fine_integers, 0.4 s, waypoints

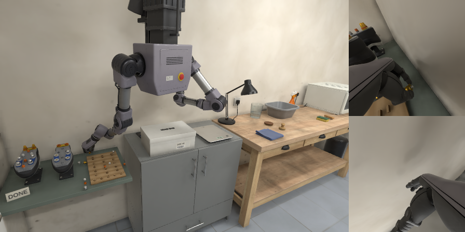R 237 -423 567, 2 -73 68, 82 40 41, 96, tips 15 -12 123, 26 105 124, 5 106 125, -16 106 122, -40 102 103. L 512 269 32, 22 -15 -96, -39 -92 5, 6, tips 15 -31 125, 22 -60 126, 5 -43 69, -12 -41 61, -27 -39 55. Base. Camera -842 777 813, 65 -68 -34, -71 -70 3
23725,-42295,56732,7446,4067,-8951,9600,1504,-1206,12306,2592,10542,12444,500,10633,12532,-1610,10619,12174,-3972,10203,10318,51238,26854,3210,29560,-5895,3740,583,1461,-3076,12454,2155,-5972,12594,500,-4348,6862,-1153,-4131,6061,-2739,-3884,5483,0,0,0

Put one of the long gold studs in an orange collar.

23687,-42318,56708,7444,4073,-8953,9600,1499,-1201,12307,2592,10539,12445,500,10631,12533,-1610,10615,12175,-3972,10200,10320,37676,29652,5178,30577,114,4180,0,1560,-3776,12254,2055,-5372,12394,500,-4348,6806,-1141,-4140,6063,-2716,-3842,5496,-4,21,0
